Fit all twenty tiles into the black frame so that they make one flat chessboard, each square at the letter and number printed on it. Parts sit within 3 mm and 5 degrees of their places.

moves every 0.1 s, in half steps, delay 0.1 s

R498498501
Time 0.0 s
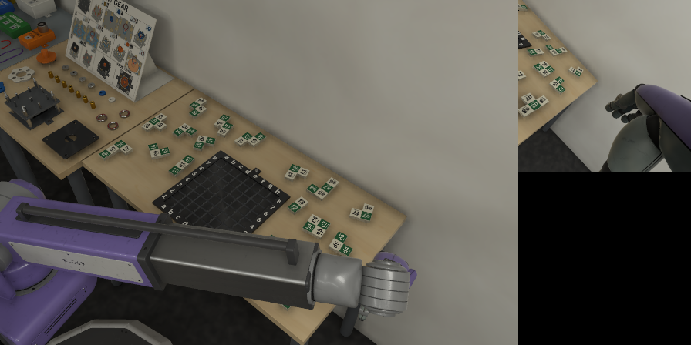C548 R561704360500600500549500587093t515490622i521603619m504605623r487605619l472601598e527658341

hold
Ri501500500r500493502l500498501
Ri502500500m501500500r500464501l501481507
Rm502500500r501442485l504457503
Rm502500500r503439464l509440482
Ri501500500r504461462l509451467
Rr503484472
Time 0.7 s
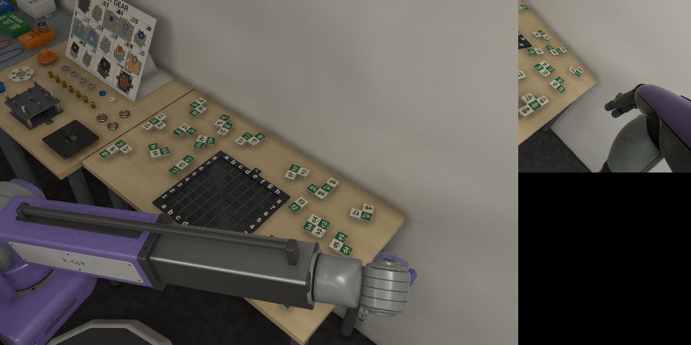C548 R561704360500600500549500587093t515490622i523603619m506605623r488548607l475559602e527658341

Rr501497489l503492483
Rr500499495
R498500501r500499497
Re500500500
Re499498498
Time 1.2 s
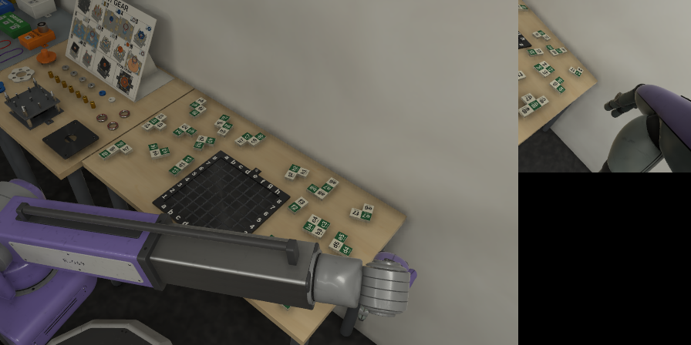C548 R561704360500600500549500587093t515490622i524603619m506605623r491532579l482532571e527658341

Re499496498
Re498496501
Re499496498
Re498496501
Re499496498
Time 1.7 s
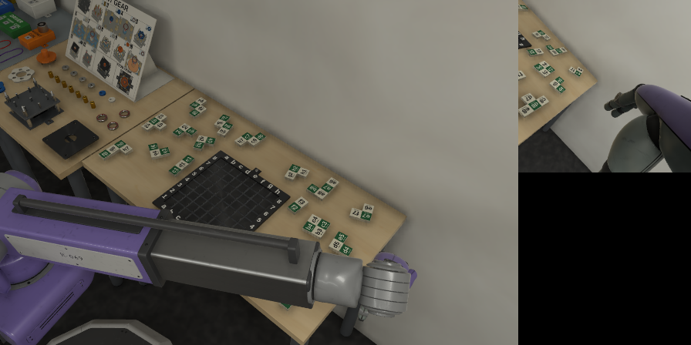C548 R561704360500600500550500587093t515490622i524603619m506605623r491532579l482532571e527657341

R498498501e498496501
R498496501e500496500
hold
hold
hold
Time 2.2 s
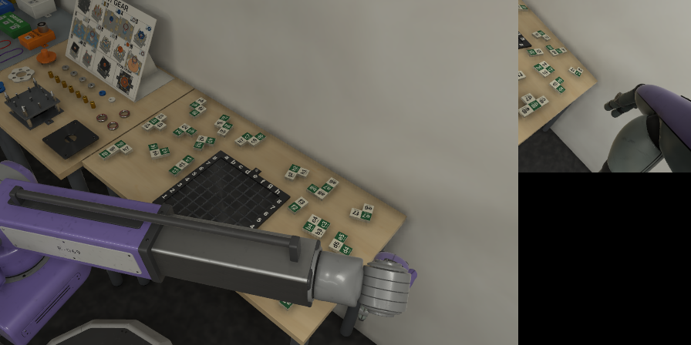C548 R561704360500600500550500587093t515490622i524603619m506605623r491532579l482532571e526657341

hold
hold
R493502510t500503500i500498501m500498500
R487510522500502500500t500506500i500495502m500494500
R477526544500506500500t500509500i500492502m500491500
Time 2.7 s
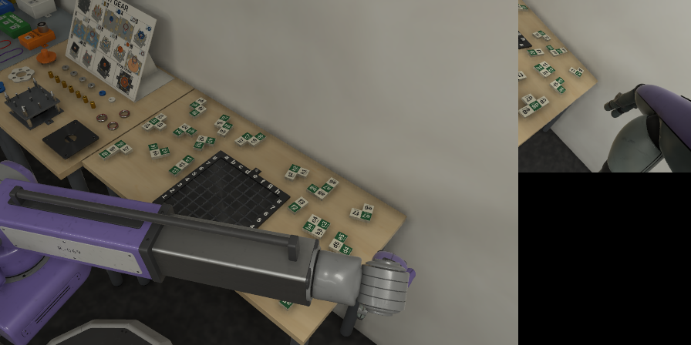C548 R560705362500600500550500587093t515493622i524601620m506603623r491532579l482532571e525658343

R469542562500508500500t500510500i500491503m500489500
R459558580500508500500t500508500i500494501m500495500
R455568587502508499500t500515500i500493501m500491500r500499497l501500499
R452574590500510497500t499500500i500501500m500499500r500500499l500501500
R453578591500510497500t500501500i500499500m500497500
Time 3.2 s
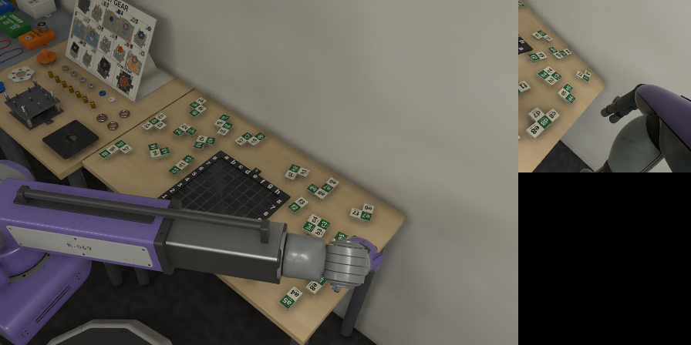C548 R550721382500600500557499582067t515508622i524591622m506590623r491531578l482532570e512672361

R455578590500510500500t500501500i500495501m500497500
R453580591500510500500t501519498i499486501m500489499r500499496l501499498
R452584590502510499500t500499500i500499500m500499500r500500499l501500500
R452586590502508499500t500495500
R455588590502508499500r500500501
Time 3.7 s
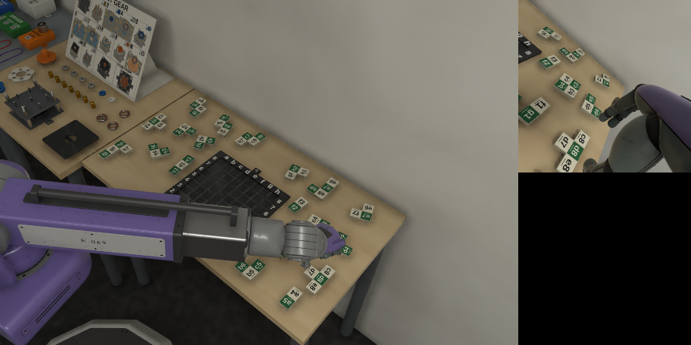C548 R539741403501600501564499577057t515513622i523585623m506586623r491531577l482532569e500686378

R455588587502510499500
R457584581502510499500l500500501
R464574569502508499500
R476552545
R484534526500502500500
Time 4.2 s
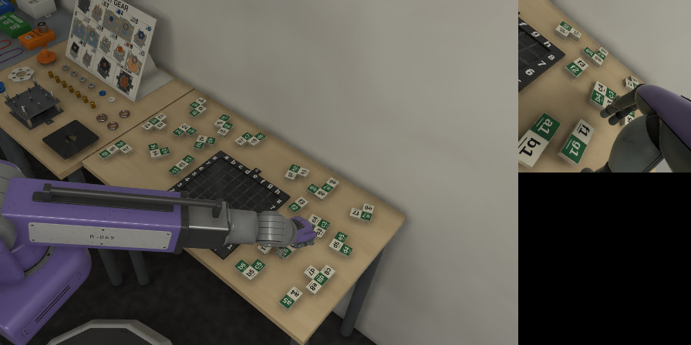C548 R529763424501600501569498572068t515506622i524589623m506589623r491531578l482532570e488705397

R492516513
hold
hold
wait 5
R500506497
R500516497500502500500
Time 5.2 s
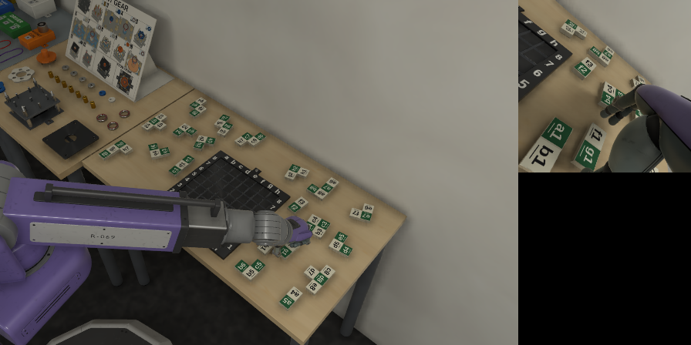C548 R527766427501600501570498572068t515506622i524589623m506589623r491531578l482532570e486709400

R502520499
R500520500
R500514500
R500508500
R500504500
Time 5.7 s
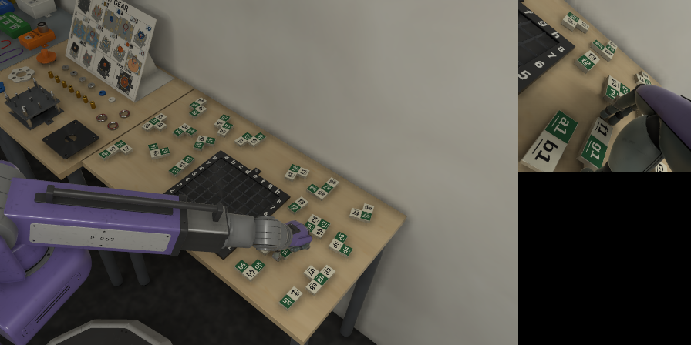C548 R528771426501600501570498571068t515506622i524589623m506589623r491531578l482532570e487713400

hold
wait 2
Rt500504500i500494501m500497500
R498500501t500505500i500492501m500495500
Rt500505500i500494500
Ri500498500m500495500
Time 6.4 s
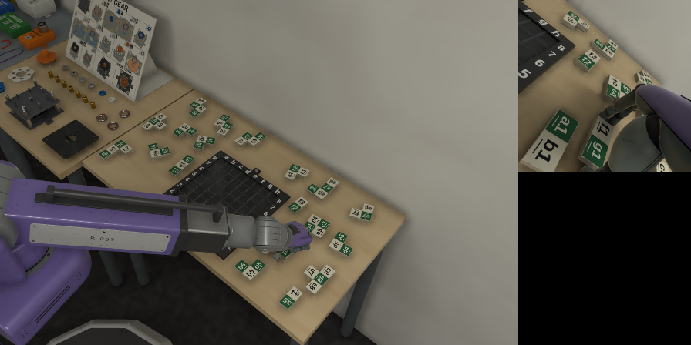C548 R528771426501600501570498571062t515509622i524585623m506586623r491531578l482532570e487713400

Rt500497500i500504500m500495500
Ri500504500m500495500
Rt500502500i499500500m500499500
Rt500508499i500495500m500498499r500499497l501500499
Rt500513499i500493500m500496499r500499496l502499496
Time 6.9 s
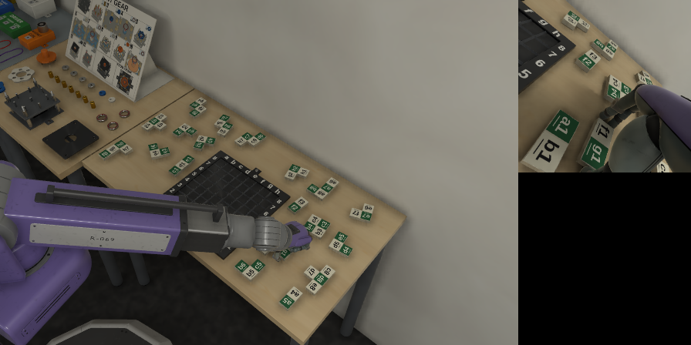C548 R528772426501600501570498571061t515508622i524586623m506581623r491531578l482532570e487713400

Ri500495500m500493499r500499496
R500496500t500511499i499494500m500491499r500499496l502499496
R500488500r500499496l502500496
R500480500r500499496l501499496
R499474498i500495500r500499496l501499496
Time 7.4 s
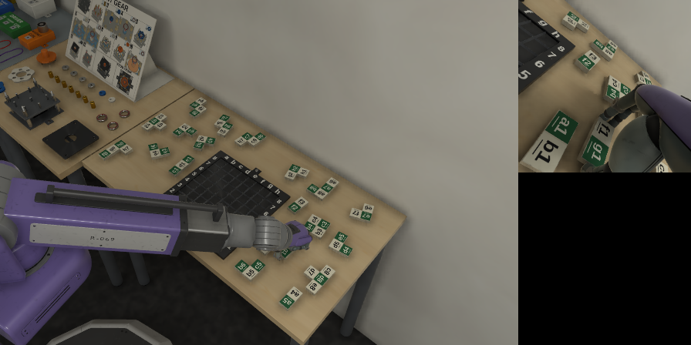C548 R528770426501600501570498571055t515511622i523581623m506581623r492530573l484531564e487712400

R496474501502496499500r500499496l500499496
R487478502502488499500r500499496
R470482507500476500500r500499496
R452484513500458500500r500500496l501501499
R436484517500442500500
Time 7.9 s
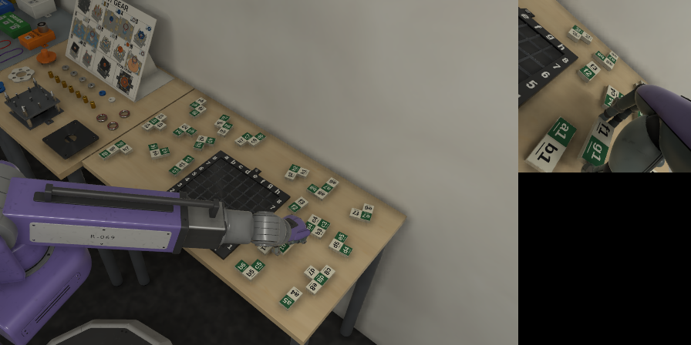C548 R523765427502600502561498580055t515511622i524581623m506581623r492528568l483530559e485707398

R424486518500432500500
R415488520500428503500r500500497l500501499
R414492521500426503500
R414496521500424503500
R417498521500424503500
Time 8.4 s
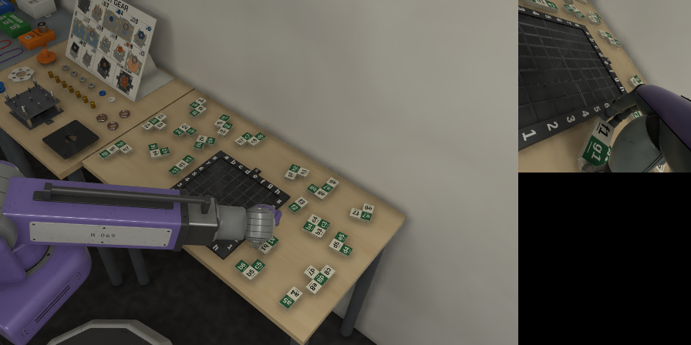C548 R505762432501600501509498600055t515511622i524581623m506581623r492528565l483531557e482705399

R415500523500422503500
R414504521500424503500
R420508519500430503500
R429510518500438503500
R446510515500450503500
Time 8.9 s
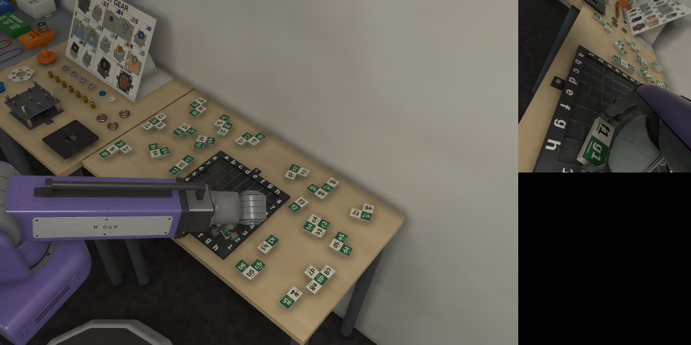C548 R481763438500600501440499580055t515511622i524581623m506581623r492528565l483531556e477706412

R464510509500468503500
R481508504500484503500
R492502503501494502500
R498500501
hold
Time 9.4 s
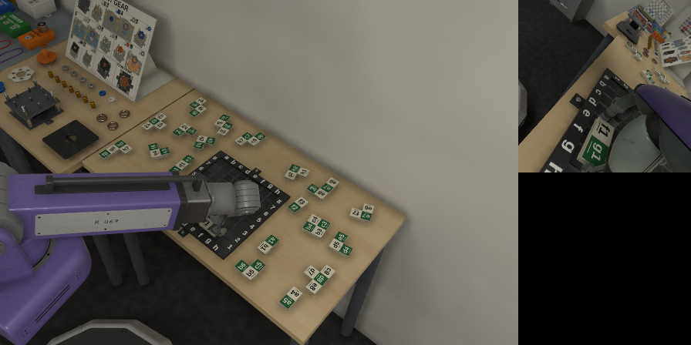C548 R474765440499600501425498566055t515511622i524581623m506581623r492528565l483531556e476707416

hold
R500508500499500498500
R498516501498500497500
R498520501
R500518500
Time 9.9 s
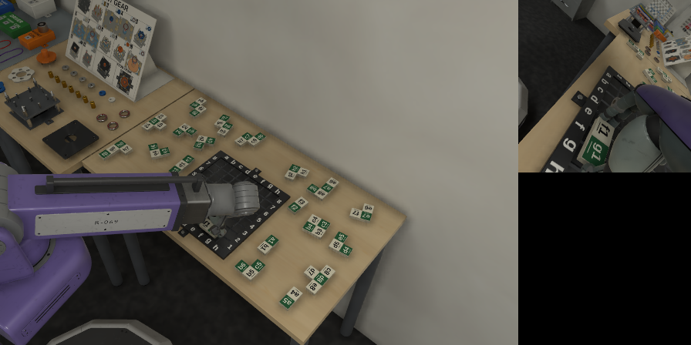C548 R474768440500600500425500566055t515511622i524581623m506581623r492528565l483531556e475709416

R500514500
R500510500
hold
hold
hold
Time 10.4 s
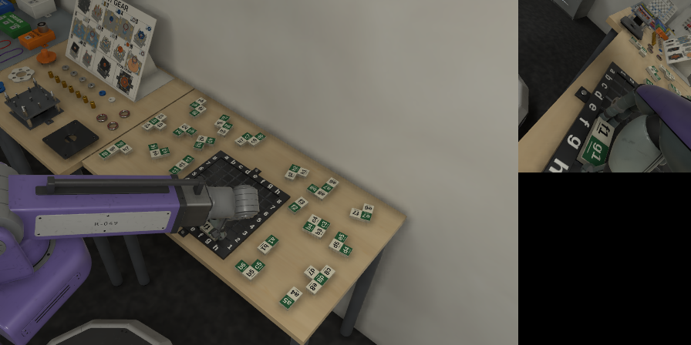C548 R474770440500600500425500566055t515511622i524581623m506581623r492528565l483531556e475711417

R499500498t500506499i500498500m500496499
R499502498t499500500i500499500m500499500r500500501
R500502500t500499500i500501500m500501500r500499500
R500502500r500500499
Rt500499500i500501500m500501500r500500499
Rt500499500i500502500m500502500
R500496500t500494500i500505500m500506500r500500501
R500490500i500506500m500509500r500501505l499500502
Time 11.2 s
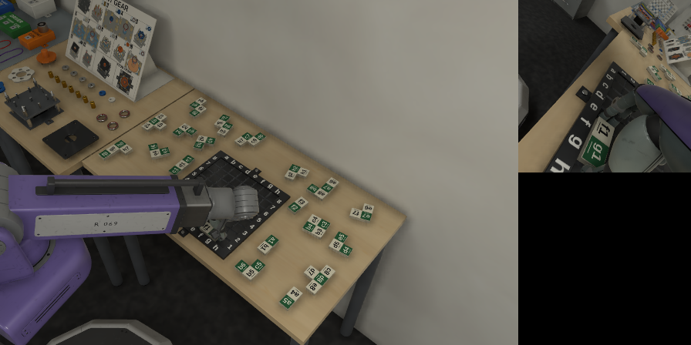C548 R474771440500600500425500566060t515509623i524584623m506583623r492528565l483531556e475712416

R500486500t500497500m500506500l499501507
R500482500m500502500r499502508l499500508
R500480500t500501500m500499500r499502508l500500510
R498480501l500501508
R498482511l500501502
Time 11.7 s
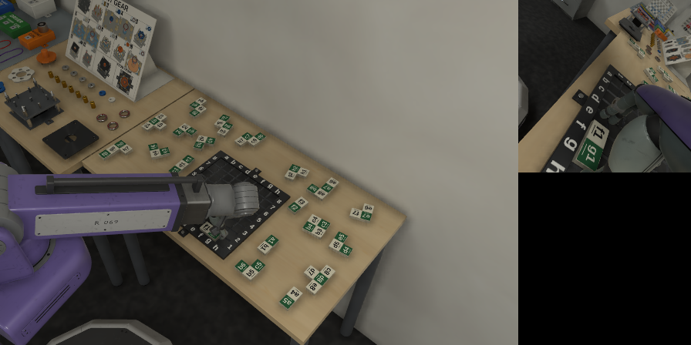C548 R474766440500600500425500566070t515505622i524589623m506590623r491530575l482531566e475708417

R498484528r500501501l500501502
R497486557l500500502
R497486584501500502500l500500502
R496490607l500500502
R496496617
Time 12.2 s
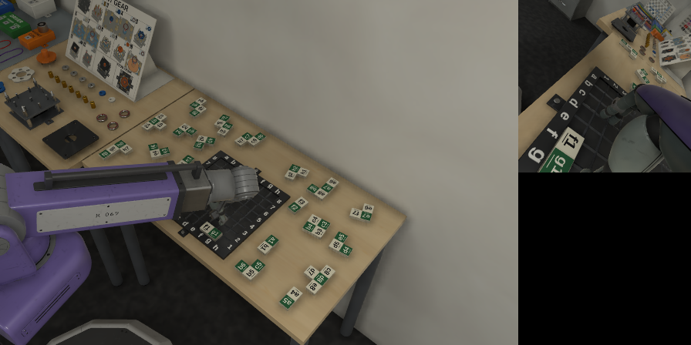C548 R474763451500600500424500565069t515505622i524589623m506590623r491532578l482532569e475706426

R495504612503502500500
R496508597
R497510567
R497510540
R497506517
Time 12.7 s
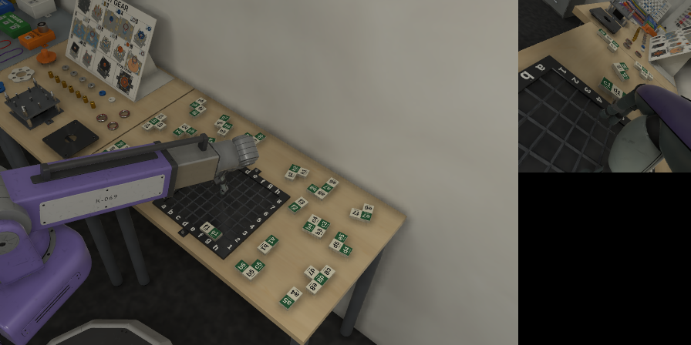C548 R473764477499600500425499566069t515505622i524589623m506590623r491532578l482532570e477707448

R501502504501500502500
hold
hold
R499498498
B496495500
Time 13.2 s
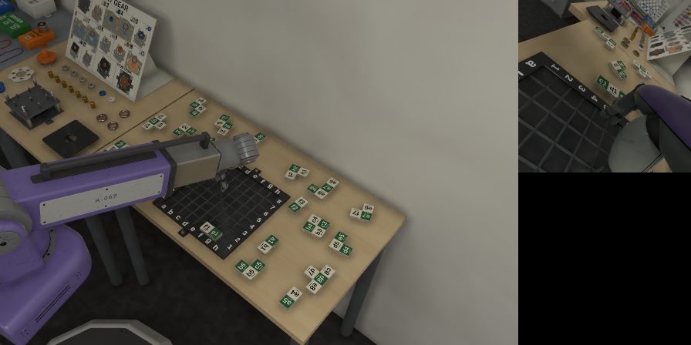C548 R473765480499600501425498566069t515505622i524589623m506590623r491532578l482532570e477708450

B489488500
B482479500
B476471500
B470463500
B465458500
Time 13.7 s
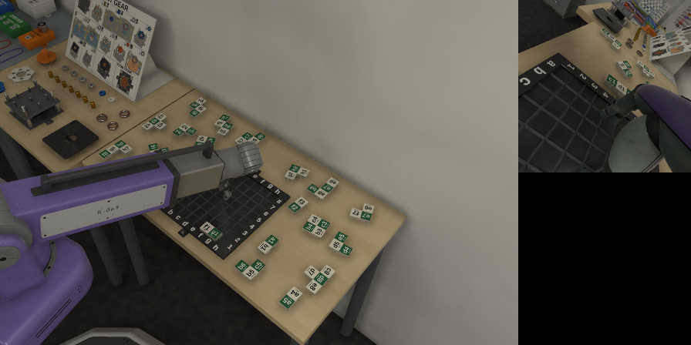C548 R476765470499600501425499566069t515505622i524589623m506590623r491532578l482532570e481708439

B461454500
B459452500
B458450501
B459451501
B461454500
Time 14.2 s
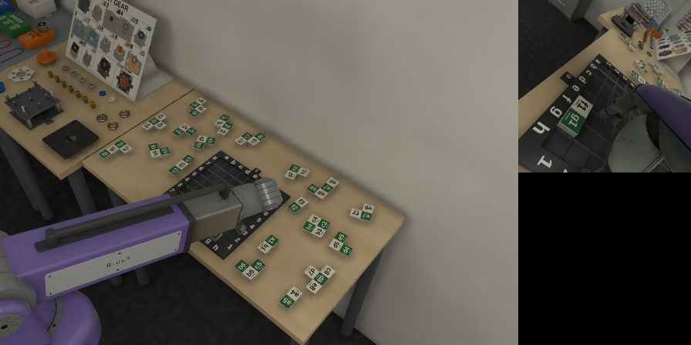C548 R487765439499600501425498566069t515505622i524589623m506590623r491532578l482532570e492708409

B465459500
B470465500
B476471500
B483479500
B490488500
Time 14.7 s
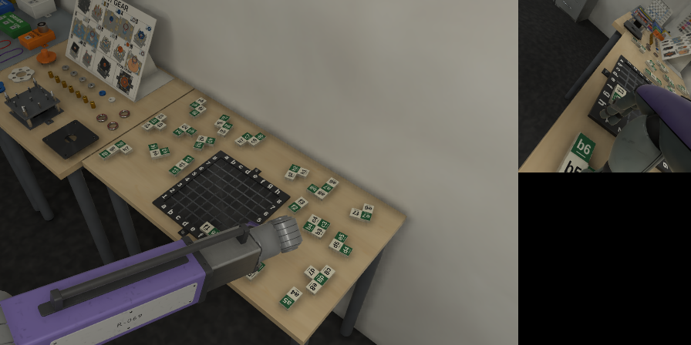C548 R497765413498600501425498566069t515505622i524589623m506590623r491532578l482532570e501708384

hold
hold
hold
hold
hold
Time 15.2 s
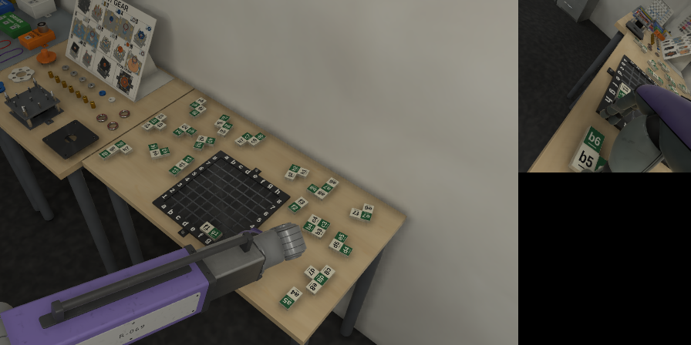C548 R498765410499600501425498566069t515505622i524589623m506590623r491532578l482532570e503708380

R503510498
R508520497
R506524498
R502522499
R500516500
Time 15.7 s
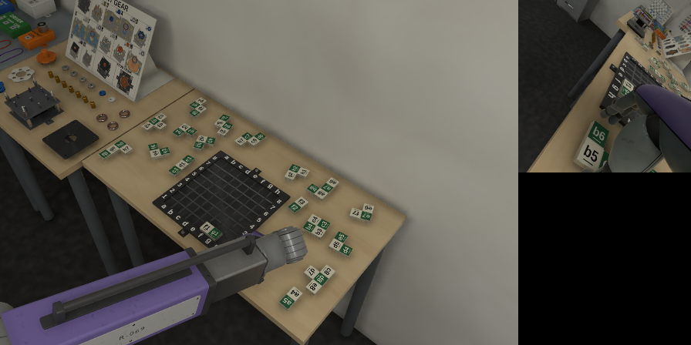C548 R499769410498600501425498566069t515505622i524589623m506590623r491532578l482532570e504711380

R500510500
R499506498
hold
hold
hold
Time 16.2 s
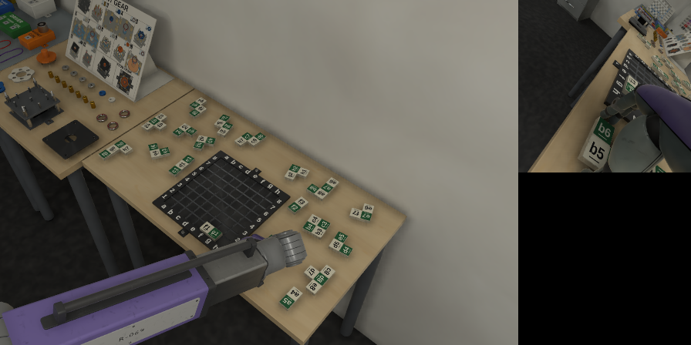C548 R499771410499600501425498566069t515505622i524589623m506589623r491532578l482532570e504714380

Rt500504500i500498500m500497500
Rt500505500i500497500m500495500
Ri500496500
Rt500503500i500495500m500495500
Ri500495500m500495500
Rt500502500i500495500m500495500
Rt500498500i500495500m500498500
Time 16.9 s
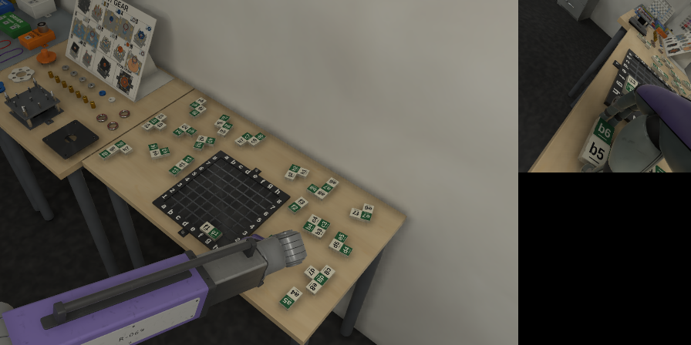C548 R499771410499600501425498566058t515510623i524583623m506583623r491532578l482532570e504714380

Rt500502499i500499500
Rt500508499i500498500m500497499r500499498l501500499
Rt501514499i500497500m500494499r500499496l501499496
R500494500t501513499i499495500l502499496
R500486500t501513499i499492500m500491499r500499496l502499496
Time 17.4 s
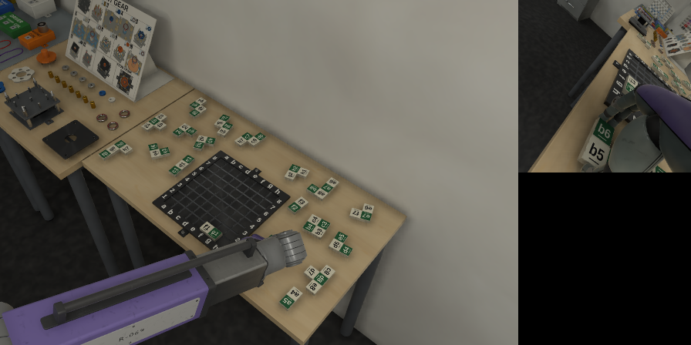C548 R499771410499600501425498566056t515511622i524582623m506582623r491531577l482532569e504714380

R499480498t501513498r500499496l502500496
R499474498r500499496l501499496
R498472507503504500500r500499496l501499496
R493474518503512500500t500513498r500499496l501500496
R484480539500524500500
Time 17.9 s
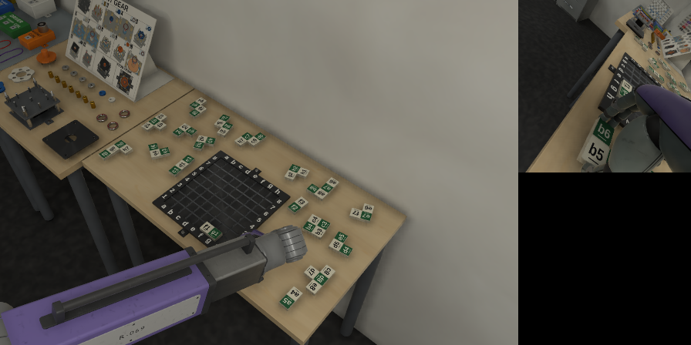C548 R499766410498600501425498567055t516511622i523581623m506581623r492530571l484530562e503710380

R475482568500540500500r500499496
R467484594500554500500r500499496l500500498
R459486610500564500500
R456488619502568499500r500500496l500501499
R454492623502572499500
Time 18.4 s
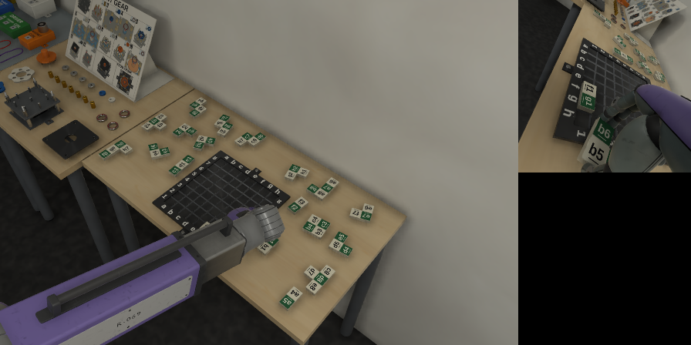C548 R492762430499600500457499590055t515511622i523581623m506581623r492528567l484530557e490706390

R455496622502572499500
R455498622503572498500
R455500625503572498500
R454504623503572498500
R455506617503568498500
